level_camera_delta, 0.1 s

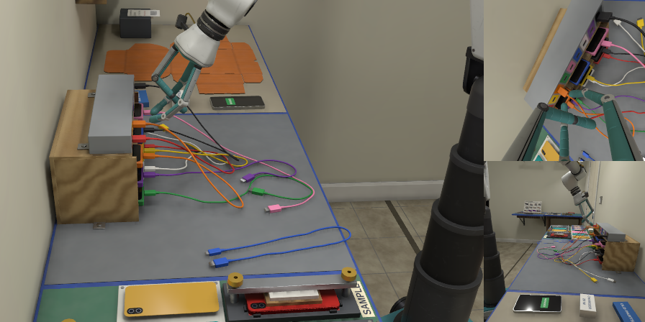R -155 541 1113, -55 83 -3, 83 55 8, 46, tips 0 53 154, 15 9 200, -15 9 200. Base. Camera 1596, 3 50 86, 100 -5 0

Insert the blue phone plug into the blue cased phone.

R559497480499494500499t500500500i500500500m500500500 B500500500
